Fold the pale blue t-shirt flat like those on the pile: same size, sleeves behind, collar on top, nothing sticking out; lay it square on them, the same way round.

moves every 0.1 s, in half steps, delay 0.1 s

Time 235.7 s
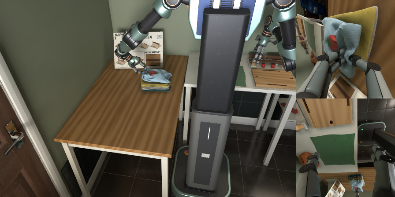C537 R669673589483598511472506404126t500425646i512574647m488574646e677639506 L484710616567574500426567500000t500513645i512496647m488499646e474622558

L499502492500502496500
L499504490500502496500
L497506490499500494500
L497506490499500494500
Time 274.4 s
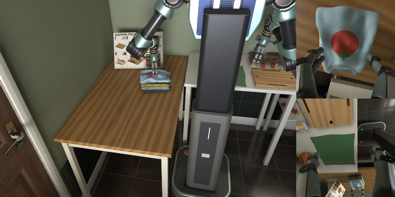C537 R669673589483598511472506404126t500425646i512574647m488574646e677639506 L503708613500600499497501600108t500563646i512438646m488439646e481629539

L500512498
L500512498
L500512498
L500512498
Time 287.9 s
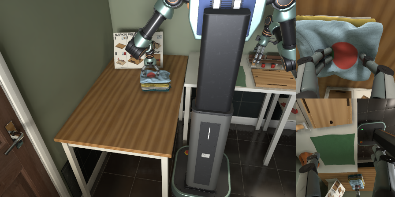C537 R669673589483598511472506404126t500425646i512574647m488574646e677639506 L496715611500600500400500501067t500543646i512458647m488458647e480628539

L500502498m500498500
L498504498
hold
L500504498t500500501
hold
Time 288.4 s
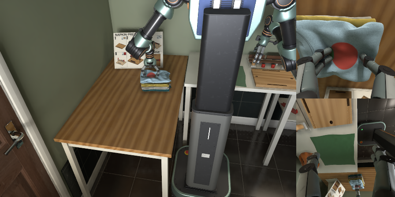C537 R669673589483598511472506404126t500425646i512574647m488574646e677639506 L495716611501600500400501501068t500543645i512458647m488458646e480628539

hold
hold
hold
L500504498
Lt500501500
Lm500498501
L498504498
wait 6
L500498498
L500494498500498502500
L500492498
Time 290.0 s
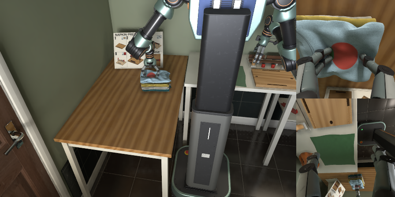C537 R669673589483598511472506404126t500425646i512574647m488574646e677639506 L496716611501600500400501501068t500543645i512458646m488458647e480628539

L500486498
L500482498
L500478496
L500476496i500501500m500501500
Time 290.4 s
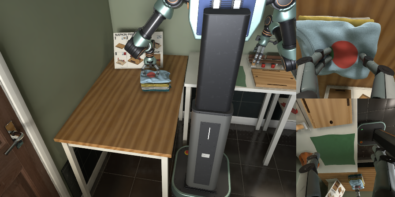C537 R669673589483598511472506404126t500425646i512574647m488574646e677639506 L496713612500600500400500500069t500543646i512457647m488457647e478627539

L500478496500498502500
L500484498
hold
hold
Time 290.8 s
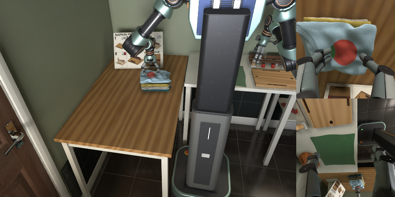C537 R669673589483598511472506404126t500425646i512574647m488574646e677639506 L495709611499600500400499500069t500544646i512458647m488457647e476625539

hold
L502486498502502498500t500509500i500491500m500492499
L502474498t500517500i500483500m500483499
L503468494t500524500i500476500m500479500
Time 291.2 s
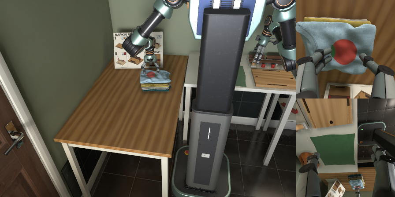C537 R669673589483598511472506404126t500425646i512574647m488574646e677639506 L496708611500600501400500500077t500548646i512454647m488454647e473622539

L505468490t500524500i500480501m500479501
L505470489
L507472487i500491499m500490499
L507476487
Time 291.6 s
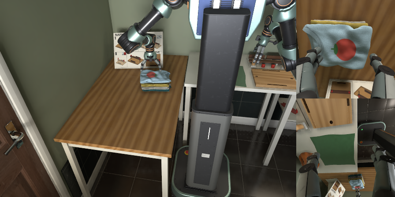C537 R669673589483598511472506404126t500425646i512574647m488574646e677639506 L496702610500600501400500500125t500573646i512431648m488431648e470619539

L510480485
L510484483
L510486481
L510486481
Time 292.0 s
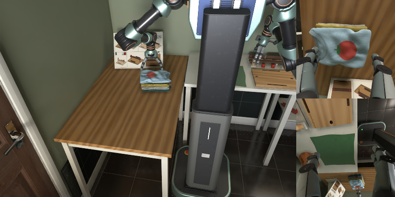C537 R669673589483598511472506404126t500425646i512574647m488574646e677639506 L498698608500600501400500500126t500575646i512426647m488427647e466614539

L510488481
L510490479
L512492479
L510494481
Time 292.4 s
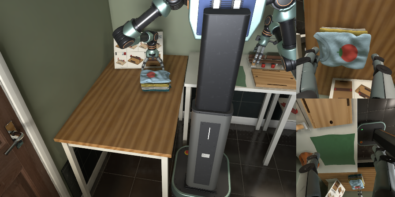C537 R669673589483598511472506404126t500425646i512574647m488574646e677639506 L500696604500600501400500500126t500575646i512426647m488426646e464611538

L510494483
L508496483
L508496485
hold
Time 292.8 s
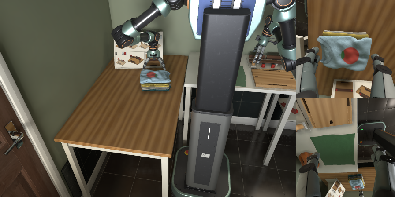C537 R669673589483598511472506404126t500425646i512574647m488574646e677639506 L502695600500600501400500500126t500575646i512426647m488426646e463610537

hold
hold
L501498490
L504496482
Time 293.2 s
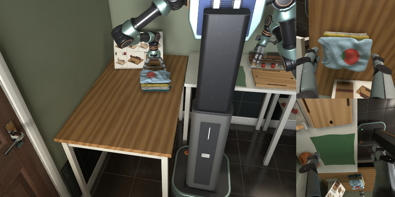C537 R669673589483598511472506404126t500425646i512574647m488574646e677639506 L503695600500600501400500500126t500575646i512426647m488426646e463609536

L507492475500500502500
L509490471500500504500
L510488465499500506500
L510488461
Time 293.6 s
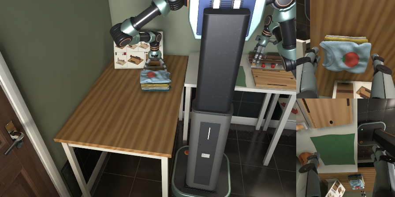C537 R669673589483598511472506404126t500425646i512574647m488574646e677639506 L504694595498600500400498500126t500575646i512426647m488426646e462607535

L513486457500500504500
L513486455499500506500
L513486455499500506500
L513486453499500506500
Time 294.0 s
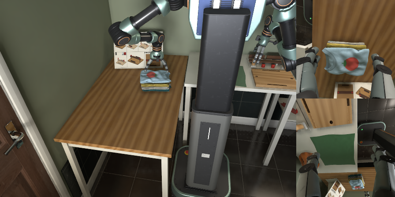C537 R669673589483598511472506404126t500425646i512574647m488574646e677639506 L506691586494600500400494500126t500575646i512426647m488426646e461604532

L513486453499500506500
L513488453499500506500
L511488457499500506500
L511488459499500506500
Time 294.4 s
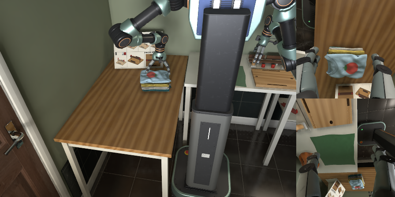C537 R669673589483598511472506404126t500425646i512574647m488574646e677639506 L509689576490599500401490500126t500575646i512426647m488426646e463604522

L510488463
L510490467500500504500
L507492475
L504494480500500502500
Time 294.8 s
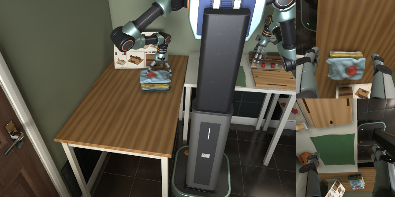C537 R669673589483598511472506404126t500425646i512574647m488574646e677639506 L511687570487599500401487500126t500575646i512426647m488426646e466605516

L501496488
hold
hold
hold
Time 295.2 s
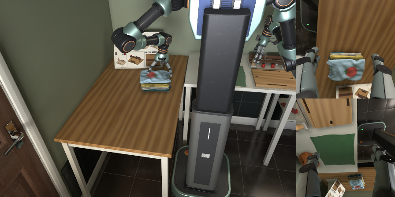C537 R669673589483598511472506404126t500425646i512574647m488574646e677639506 L511686568487599500401487501126t500575646i512426647m488426646e467605513

hold
hold
hold
hold
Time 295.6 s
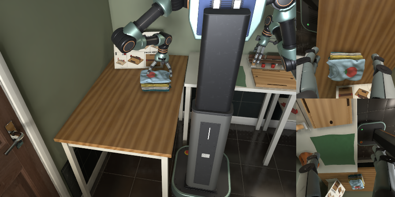C537 R669673589483598511472506404126t500425646i512574647m488574646e677639506 L511686568487599500401487501126t500575646i512426647m488426646e467605513

hold
hold
hold
hold
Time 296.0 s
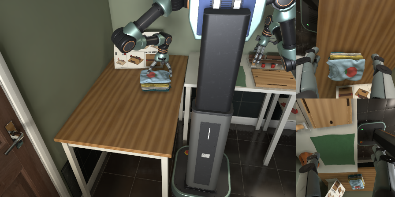C537 R669673589483598511472506404126t500425646i512574647m488574646e677639506 L511686568487599500401487501126t500575646i512426647m488426646e467605513

done
